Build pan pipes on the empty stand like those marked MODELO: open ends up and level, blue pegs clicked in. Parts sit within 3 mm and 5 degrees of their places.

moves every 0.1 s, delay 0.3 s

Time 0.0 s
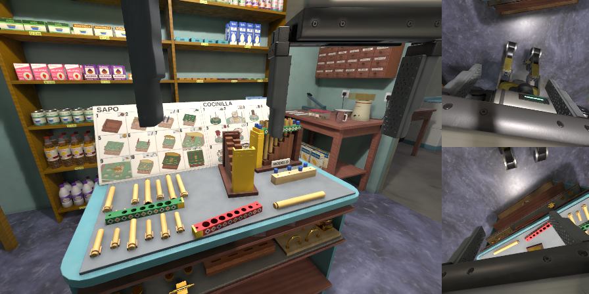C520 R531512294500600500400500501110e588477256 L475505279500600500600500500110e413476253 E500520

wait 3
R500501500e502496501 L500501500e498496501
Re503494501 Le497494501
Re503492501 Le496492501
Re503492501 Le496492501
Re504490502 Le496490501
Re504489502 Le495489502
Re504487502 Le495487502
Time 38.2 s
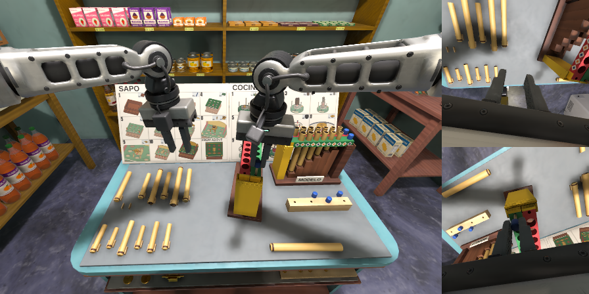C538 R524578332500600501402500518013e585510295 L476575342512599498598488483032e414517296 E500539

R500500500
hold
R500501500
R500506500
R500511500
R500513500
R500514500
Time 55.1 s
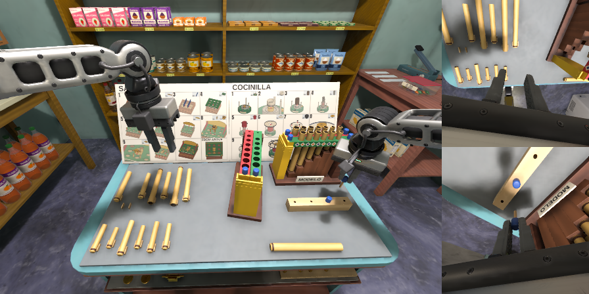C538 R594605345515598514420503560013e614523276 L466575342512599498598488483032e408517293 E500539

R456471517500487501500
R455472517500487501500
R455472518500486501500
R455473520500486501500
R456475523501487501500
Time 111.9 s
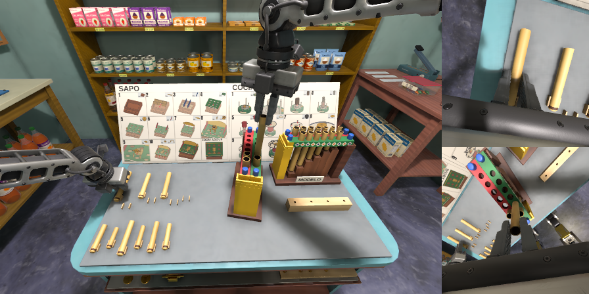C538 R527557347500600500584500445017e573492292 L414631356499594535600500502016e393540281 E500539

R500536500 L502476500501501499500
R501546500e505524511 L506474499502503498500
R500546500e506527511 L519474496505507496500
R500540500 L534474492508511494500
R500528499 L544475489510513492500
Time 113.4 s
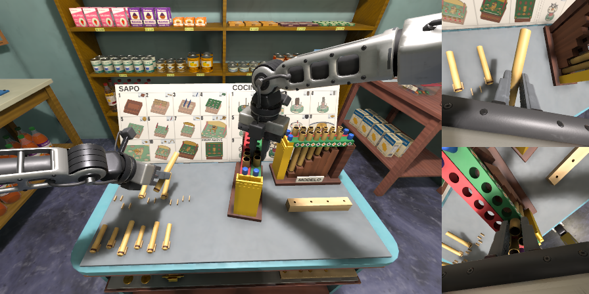C538 R527585347500600500584500445021e574506298 L464599343544572554586483452016e385534272 E500539

R499487499496499504500 L551479484510513492500
R498490498492499508500 L550480484510513493500
R497490497489499512507 L547481484509512493500
R495489497488499514500 L537485488507509494500
R494489496487498514500 L524490492504506496500e509512506
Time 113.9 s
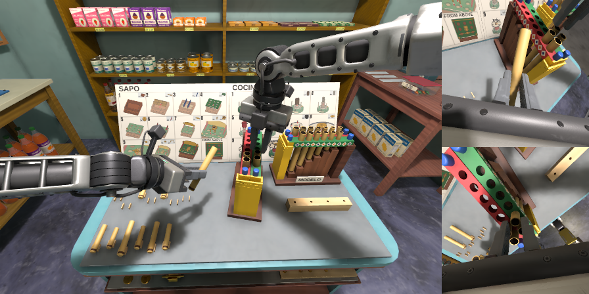C538 R527578347496600496584501446021e575504297 L492587334567554551569482430016e390539278 E500539

R493490495487498514500 L511495496502504498500e503509501
R492490495487499514500 L503498499e501504500
R491490494487499514500 Le501501500
R490490494487498514500
R490490495487498514500
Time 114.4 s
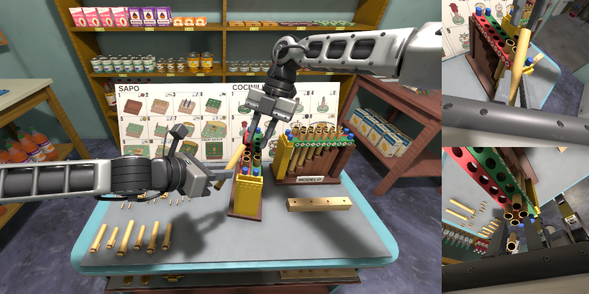C539 R524572344471592473584511447028e577511299 L506581329577544546557484420016e396545283 E500539

R490490495488499514500
R493492496491499511500
R496495497494499507500
R497497498497500503500
R499499499498500501500
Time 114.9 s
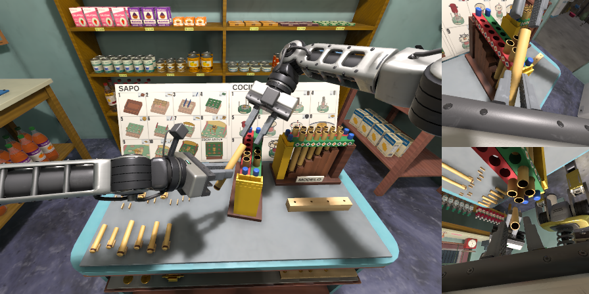C539 R519567342450573452581520445028e574520301 L506581329577544546557484420016e396546282 E500539

hold
R500501500500500500500
hold
hold
R496505496
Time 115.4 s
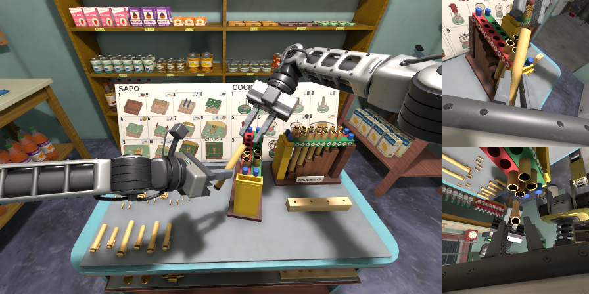C539 R518566341447568449581521445028e572523302 L506581329577544546557484420016e396546282 E500539

R491510492
R490513490499500500500
R491512490
R494508494
R498503498
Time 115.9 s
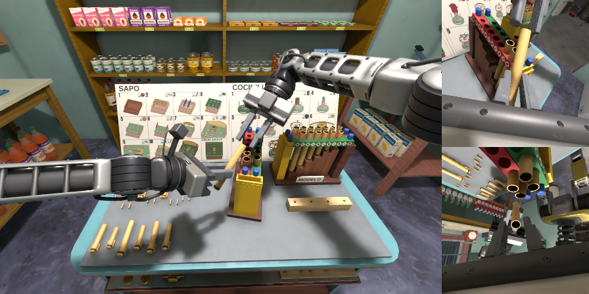C538 R515569339447568449581521445028e574523302 L506581329577544546557484420016e396546283 E500539

hold
R500500500500500500496
hold
R500500500500500500496
R500500500500500500496
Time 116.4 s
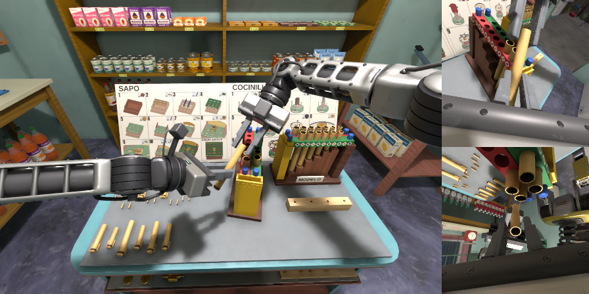C539 R513572337447568448581520445028e575524301 L506581329577544546557484420016e396546283 E500539

R500500500500500500496
R500500500500500500496
R500500500500500500496
hold
R500500500500500500496 L500500500500500500510
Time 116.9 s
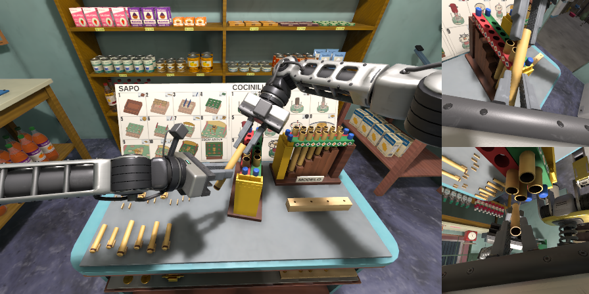C539 R513572337447568448581520444016e575524301 L506581329577544546557484420016e396546283 E500539

R500500500500500500505 L500500500500500500509
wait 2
L499499500
L494496496
L488494493
L486494492499498501500
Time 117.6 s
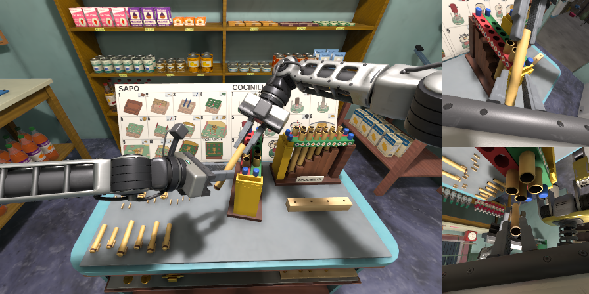C539 R513572337447568449581520444016e575524301 L506581329577544546557484420025e396546283 E500539

L486497495496497502504
L483503501493494505500
R500498500500499500500 L479509507490492507500
R501491500502498499500 L477515512487490508500
R501482501505496498500 L476518516487489509500
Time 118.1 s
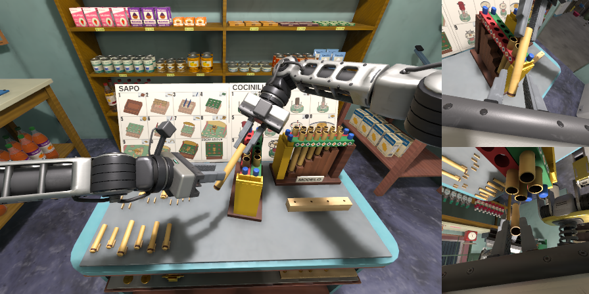C538 R513572337447568449581520444016e575524301 L499579327574548547561482422029e391542279 E500539

R502470501508493496500 L477521517487489509500e506487508
R502460502511490495500 L477523519486489509500
R503459503513488494500 L477523520486489509500
R503464504513488494500 L477523519487490509500
R503470505513488494500 L477523519487490509500
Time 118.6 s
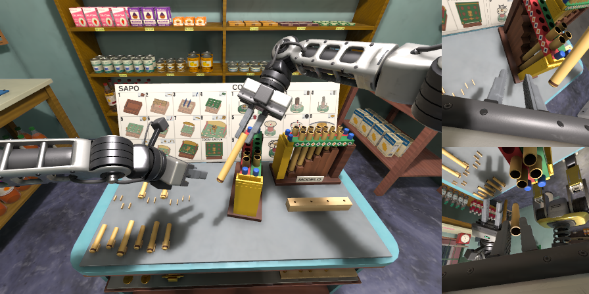C539 R514562337455574451586521453016e574518301 L487588334556569546577477441029e391535280 E500539

R504475506513488494500 L476523519487489509500
R504480507514488494500e490478494 L477523519487489509500
R504484507514488494500 L477523518487489509500
R504487508513489494500 L477523518487489509500
R504491509513489493500 L477523519487489509500
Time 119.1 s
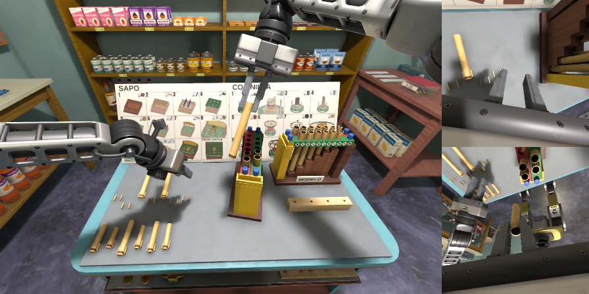C539 R516544340476591465597519482016e567502298 L473602346532588534592480466029e399533287 E500539

R504495511513488493500 L477522519487489509500
R505500511513488494500 L476521518487489509500
R505511512512490495500 L477521517488490509500
R505521513511492496500 L479520516488490509500
R504534514508493496500 L483515513491492507500
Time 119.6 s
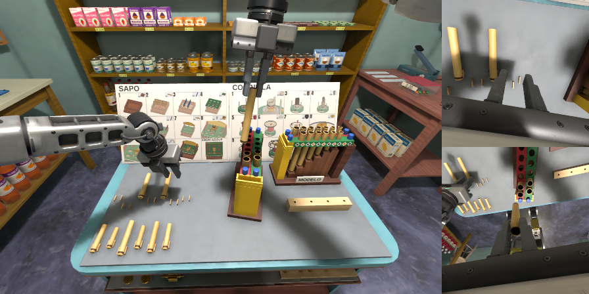C538 R518539345492598484599509505016e564496296 L462613355513598516599489487029e408535294 E500539

R504541512506494497500 L489510509494495504500
R502535507504496498500 L493505505497497502500
R501522502
R500510500 L499499501
R500503500
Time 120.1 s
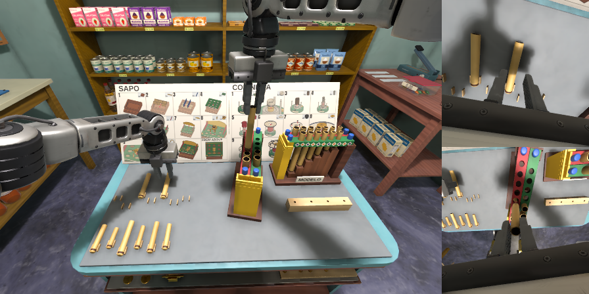C539 R521555351500600499598500520016e567499297 L453622361501600500600499502029e423542300 E500539

hold
hold
R500500499501500501500 L500507500
R500501499 L500514500
R499504500501500501500 L500518500501500500500
R499506500 L500518500
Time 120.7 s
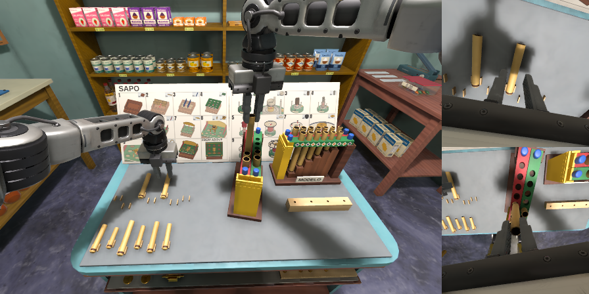C538 R521559352500600500598500521016e569501297 L453622362500600500600500503029e425543300 E500539

L499516500
L500513500500500500496
L500507500
L500503500500500500496
hold
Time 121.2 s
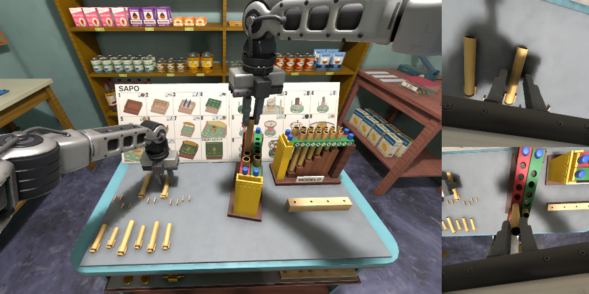C539 R520561351499600501598501521016e570502297 L452630362500600501600500503029e427547300 E500539

L500500500500500500496
L500500500
L500500500500500500496
hold
L500500500500500500496
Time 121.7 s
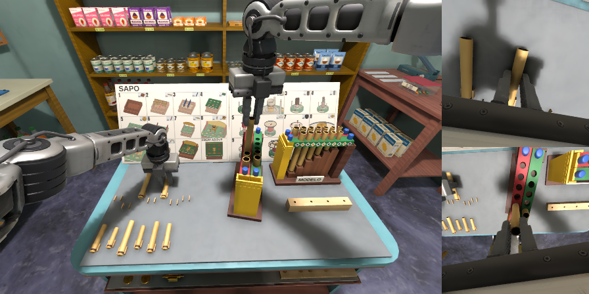C539 R520561351499600501598501521016e570502297 L453632362500600500600500503017e429549300 E500539

hold
L500500500500500500496
hold
R500501500 L500498500
R500509500 L500491500
R500519500 L500483500
R500532500e500510504 L501476499502501500500
R501540500 L504472498505502500500
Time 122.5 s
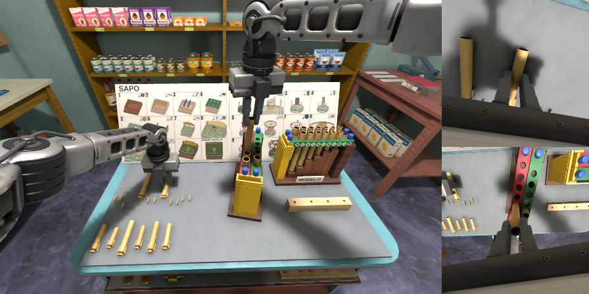C539 R520561351499600501598501521016e570502297 L453631362500600500600500503015e428549300 E500539

R500540500 L512471494510503500500
R500534500 L522471488514504500500
R500523500 L529470483516506500500
R500513500501500500510 L533471480517506500500
R500506500500500500504 L536472479517506499500
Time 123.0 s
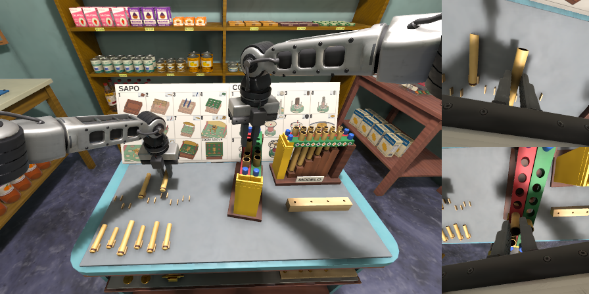C539 R520580351499600501598501521016e570508299 L456618360500599512600500499015e419539298 E500539

L536473478517506499500
L536473478517506500500
L536473478517506500500
L537472478517506499500
R500498500 L537471478518506499500e517490507
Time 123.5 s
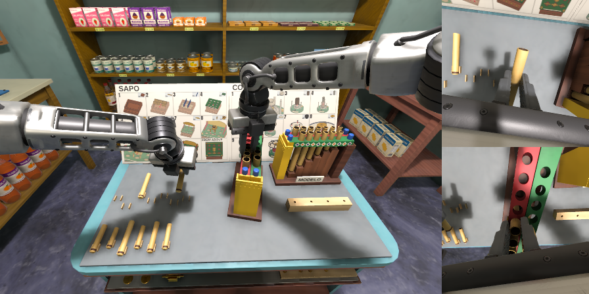C539 R520585351499600501598501521020e570512301 L474602349504590543599502488015e411528296 E500539

R500492500 L536471478518506500500
R500485500 L536472478517506500500
R500484499499501500500 L536472478517506499500
R500485498497501501500 L533473479516505500500
R498484496492501503500 L526479484513504500500
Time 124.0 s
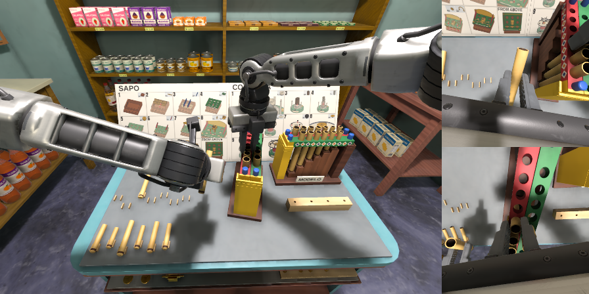C539 R520583351499600501598501521020e570511300 L494586337511571569597507478015e419522299 E500539

R496483493488502505506 L518486489509503500500
R493483488485503506500 L508493495
R491482484484503507500 L502498499
R490483481483503507500
R489483480483503507500
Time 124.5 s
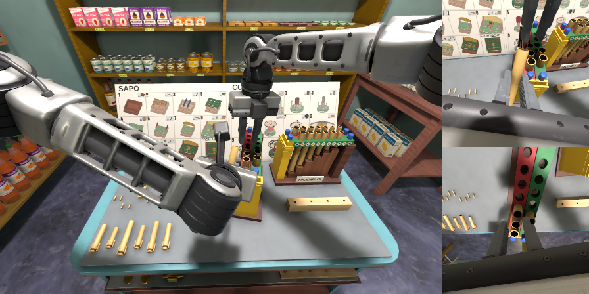C539 R519574349493599488598509517026e569510300 L508575328517553583595512473015e434520303 E500539

R489483481484503506500
R490484482485502506500
R492488486488502505500
R495493491492501503500
R498496495
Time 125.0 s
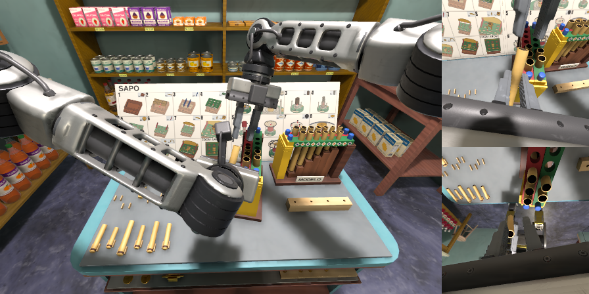C539 R514564339480589460597525507026e566512301 L508575328517553583595512473015e434520303 E500539

hold
hold
hold
R498507496
R495514492499500500500
R495517490
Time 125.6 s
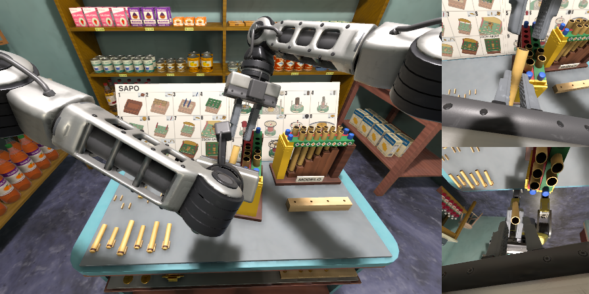C538 R512561335476584451596529503026e565514302 L508575328517553583595512473015e434520303 E500539

R495516491499500500500
R497510494
hold
hold
R500500500500500500496
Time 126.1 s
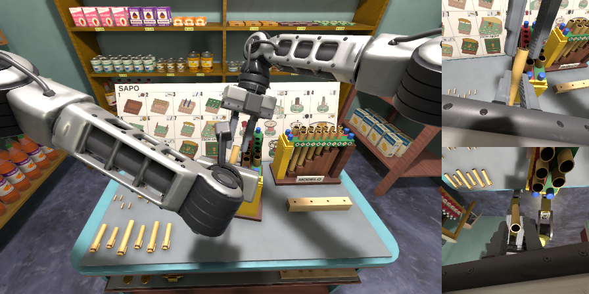C539 R510568331476583450596529503026e567516302 L508575328517553583595512473015e434520303 E500539

hold
R500500500500500500496
hold
R500499500500500500496
hold
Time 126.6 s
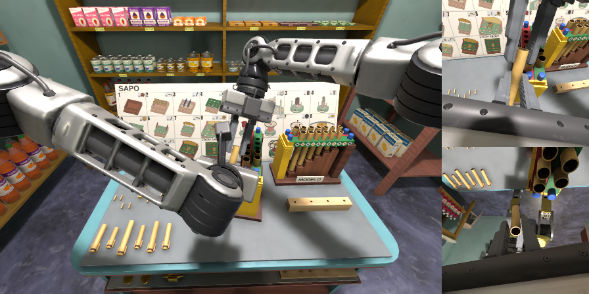C539 R509568331476583450596529502022e567517302 L508575328517553583595512473015e434520303 E500539

R500500500500500500496
R500500500
R500500500500500500496 L500500500500500500510
hold
R500499500500500500505 L500499499
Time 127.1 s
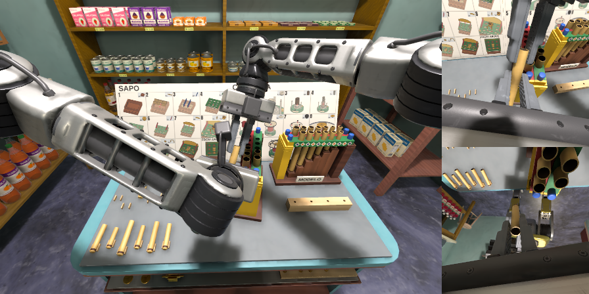C538 R509568331476583450596529503016e567516302 L508575328517553583595512473015e434520303 E500539

R501493502501502499500 L499496493
R501486504503504497500 L497492487
R503478509505508495500e500480496 L494492486498499500500
R506473516507511493500 L489497489494498500503
R509471524508513492500 L478508498490496500500
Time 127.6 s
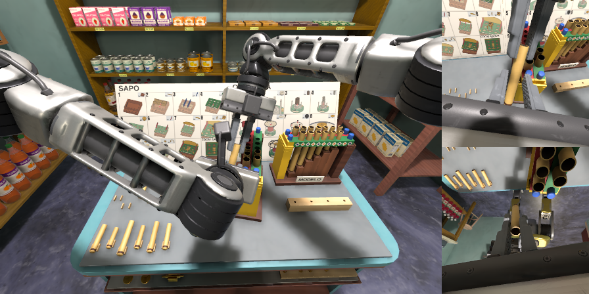C539 R510565332476585453596527500015e568514301 L507573325517553583595512473025e434519302 E500539

R512473529508513492500 L467518508486495500500
R513476533508513491500 L461525514484495500500
R515480535508513491500 L459528517484495500500
R516484531509513492500 L459529519484495501500
R516489526509513492500 L460529520484495501500
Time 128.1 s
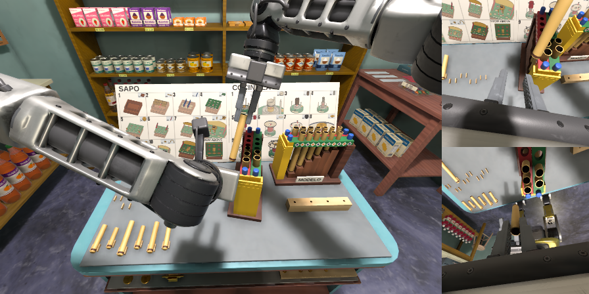C539 R514552343480593469597516483015e565506300 L496578325512567573597508477028e425519300 E500539

R516498517508512492500 L461528520485495500500
R515508508508512492500 L460528519485495500500
R515519498508512492500 L460528519485495500500
R515526490507511493500 L461527519485495500500
R511527490506509494500 L461527519485495501500
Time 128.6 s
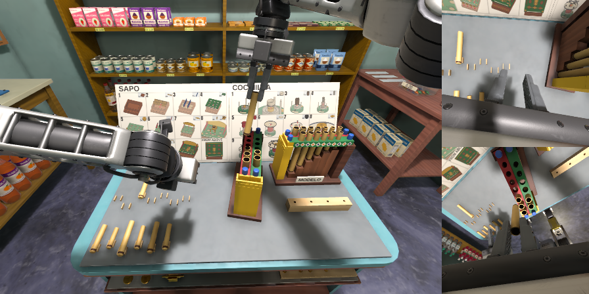C539 R523547356489599487592505461015e558503299 L474593336506585552599502485028e406523292 E500539

R506524494504508496500 L461528519485495501500
R502518498502505497500e503499498 L461528519485495500500
R500513499e499500500 L461527519485495500500
R499507499 L462526519485495501500
L464524518487496501500
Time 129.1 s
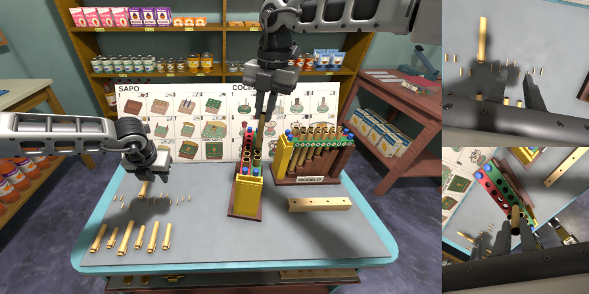C538 R529560353499600500584500446015e571499296 L453609346502597525600500494028e400528289 E500539

L472518513490497500500
R500499500 L481512508493498500500
L491505505
hold
R500500500 L499500500
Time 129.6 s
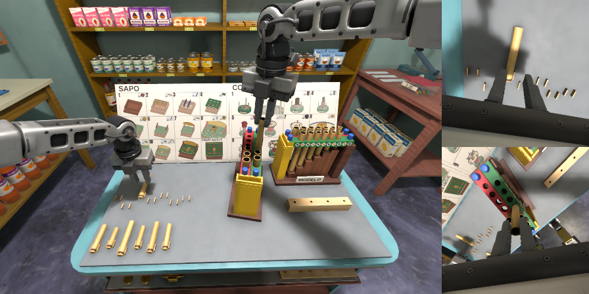C539 R528563353500600500584500445015e571499296 L434621355501600500600499502028e408538293 E500539

hold
hold
hold
R500501500 L500507500
R500503500 L500514500500499500500
R500505500 L500518500
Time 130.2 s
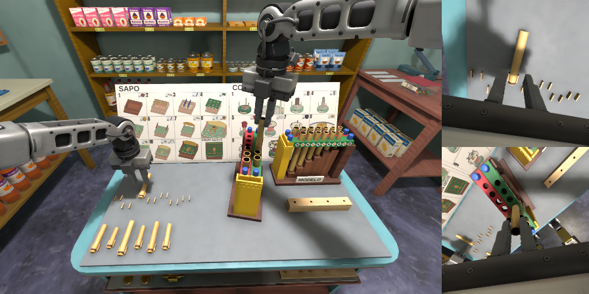C539 R528563353500600500584500445015e571499296 L434622355500600500600500502028e408539294 E500539

R500506500 L500518501
R500504500 L500516500
L500512500500500500496
L500507500
L500503500500500500496
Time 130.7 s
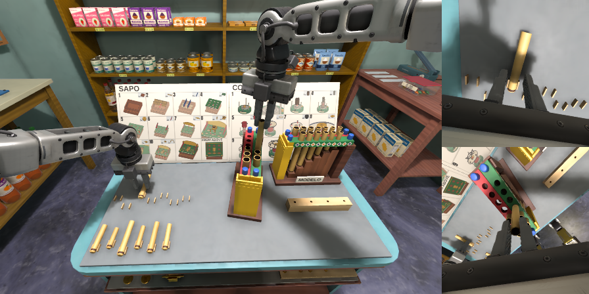C539 R528565353500600500584499445015e571500296 L434630355500600500600500503028e411544294 E500539

hold
L500500500500500500496
hold
L500500500500500501496
hold
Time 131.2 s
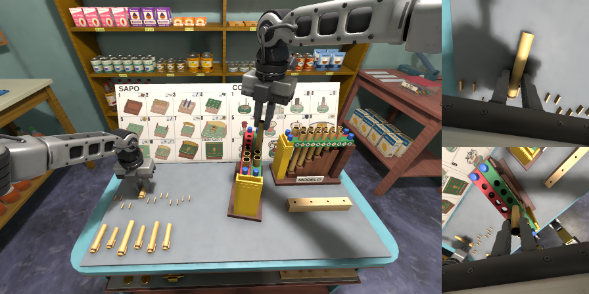C539 R528565353500600500584500445015e571500296 L433632355500600500600500503021e412545294 E500539

L500500500500500500496
hold
L500500500500500500496
hold
R500501500 L500498500500500500505
R500507500 L500490500
R500516500 L500480500
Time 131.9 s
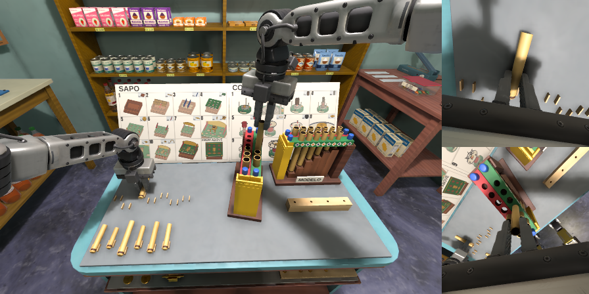C538 R528565353500600500584500445015e571500296 L434632355500600500600500503015e412545294 E500539

R500528500 L503474499503501500500
R500536500 L508472497506501500500
R500535500 L521471491511502499500
R500528499 L534470485515503499500
R500519499 L542472480517504499500e484477490
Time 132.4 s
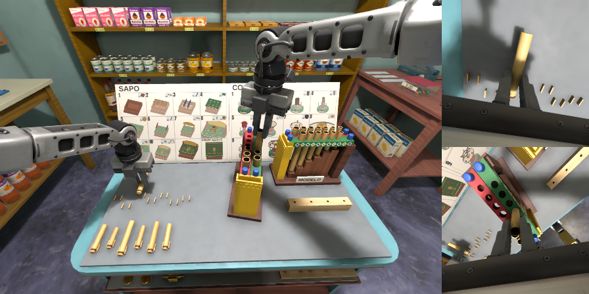C539 R528574353500600499584499445015e571503297 L434624355500600503600500502015e409540293 E500539

R500511500501500500510 L546474478517504499500e493481495
R500505500500500500504 L547476477517503498500
L547476477517503498500
L547476477517503499500
L547475478517503499500
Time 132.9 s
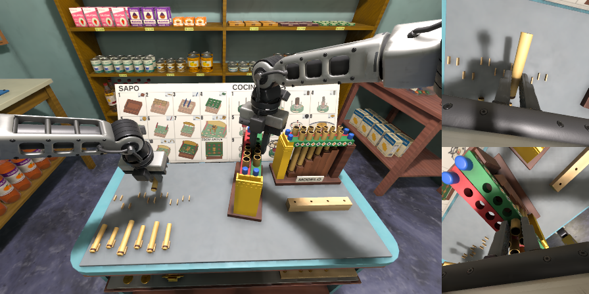C539 R528585353500600500584500445023e572508299 L454608346502595532600499496015e400528288 E500539

L546475478517504499500
R500499501 L546475478517504499500
R500492500 L546475478517503499500
R500486500 L547475478517503499500
R501483500 L546475477517503499500
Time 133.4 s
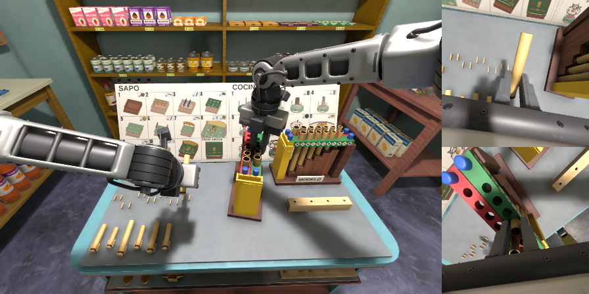C539 R528585353500600500584499445019e571509299 L479594333507579560599500489015e406526293 E500539

R500484498498500501500 L543476478516503499500
R496482494493499502500 L534481483513503499500e547491509
R491480489489497503507 L523487488509502499500e537486504
R485480480486497504500 L511494494505501500500e522491501
R481481474484497505500 L503498499
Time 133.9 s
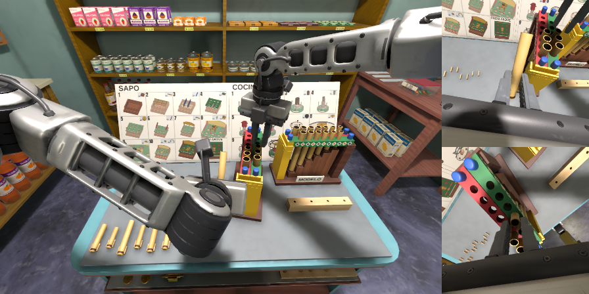C538 R528578352499600497584499445019e572506299 L504581321513557581599502483015e431527303 E500539

R479481471483496505500
R477482470483496504500
R478483471484497504500
R480484472485497504500
R485487479488498503500
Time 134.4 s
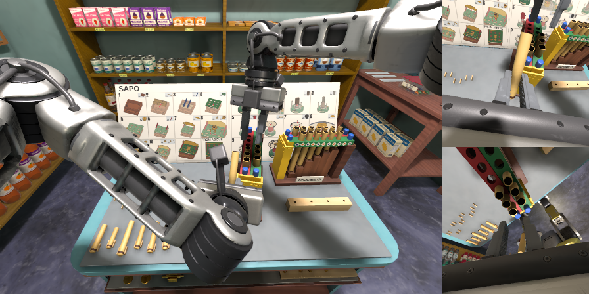C539 R519567340492595469588492452026e567507299 L508579319514552584598503482015e441523304 E500539

R490491486492498502500
R495496493496499501500
R498499498498500501500
hold
hold
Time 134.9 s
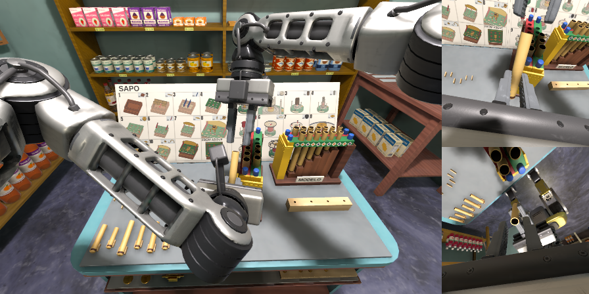C539 R511560329489586450590487459026e562508300 L508579319514552584598503482015e441523304 E500539

R499507496
R498514491e504498500
R498517490e505500500
R498515491500500499500
R498510494
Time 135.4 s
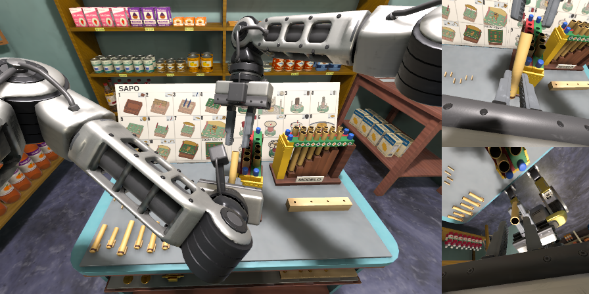C538 R510562327489585449590487459026e562509301 L508579319514552584598503482015e441523304 E500539

hold
hold
R500500501500500500496
hold
R500500500500500500496
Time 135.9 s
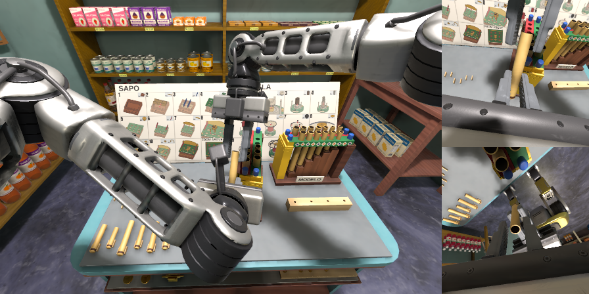C538 R509567324490585449590486459026e564509301 L508579319514552584598503482015e441523304 E500539

hold
R500499500500500500496
hold
R500500500500500500496
hold
